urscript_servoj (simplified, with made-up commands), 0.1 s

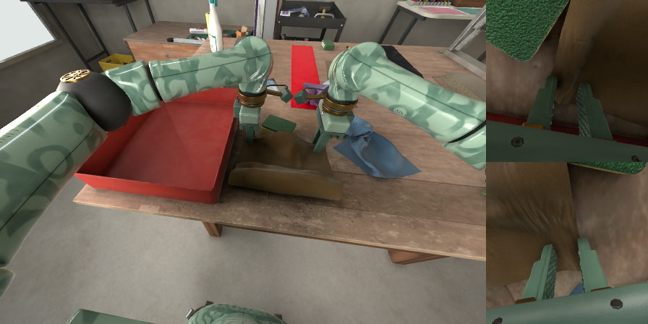R joints 102 30 -76 86 124 -123 8, 616 -159 13, 0 0 -100, 100 0 0, 24. L joints 109 12 -86 74 124 -113 8, 621 40 13, 0 0 -100, -100 1 0, 23. Torso joints 123. Base. Head 8 52. Camera 248 11 364, 61 9 -79, 14 -99 0
right: servoj([1.7743, 0.5255, -1.3222, 1.5081, 2.1659, -2.1496, 0.1316])
right: rq_move(199)
left: servoj([1.8983, 0.2138, -1.5047, 1.2902, 2.1662, -1.9699, 0.1401])
left: rq_move(201)
set_torso([0.123])
set_base([0.000, 0.000, 0.0000])
set_head([0.1394, 0.9059])

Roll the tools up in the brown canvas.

right: servoj([1.7689, 0.5337, -1.3249, 1.5286, 2.1617, -2.1434, 0.1405])
right: rq_move(212)
left: servoj([1.8950, 0.2245, -1.5089, 1.3184, 2.1552, -1.9608, 0.1532])
left: rq_move(214)
set_base([0.000, 0.000, -0.0003])
